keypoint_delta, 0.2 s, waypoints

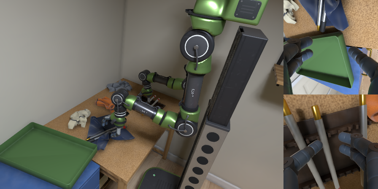R 113 849 1260, -19 97 15, -78 -24 58, 26, tips 0 -22 145, 12 21 146, -12 21 146. L -91 745 800, -42 88 24, 64 47 -61, 59, tips 0 39 145, 12 -38 147, -12 -38 147. Base. Camera 939, 7 52 85, 99 -13 0

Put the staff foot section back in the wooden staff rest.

R458499453500500495508504493t500500500i500501500m500501500 L500500500502502498497497503i500499500m500500500 B501500500
